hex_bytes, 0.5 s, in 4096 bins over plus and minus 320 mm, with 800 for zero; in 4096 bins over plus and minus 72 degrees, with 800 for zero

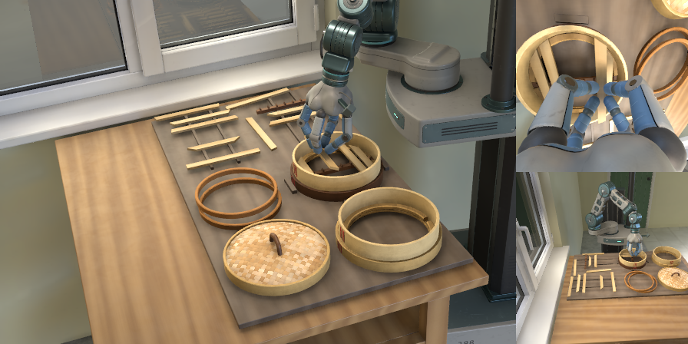R 70 934 1550, -23 97 -7, -88 -17 45, 18, tips 0 -20 156, 17 0 155, 0 17 155, -19 0 156. Base. Camera 1045, -4 54 84, 100 8 0

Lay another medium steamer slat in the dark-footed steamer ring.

7F47F384B7FB7FB81BFA6800800800800800800800800800800800800800800800
